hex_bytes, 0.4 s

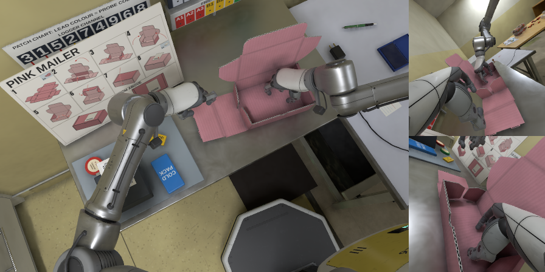R 234 957 407, 0 100 0, -90 0 43, 31, tips 13 18 134, 16 81 135, 6 47 77, -11 44 69. L -9 848 324, 30 94 15, -83 34 -44, 24, tips 15 -23 122, 17 -79 123, 7 -47 80, -11 -44 71. Base. Camera 975, 0 96 28, 100 0 0

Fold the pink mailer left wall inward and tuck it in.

801801800800800800DAC7F47B680A7F58448138018017D080080E7CA7EB976B4C7E28057E7C46800800800800800800800800800800800800800800800
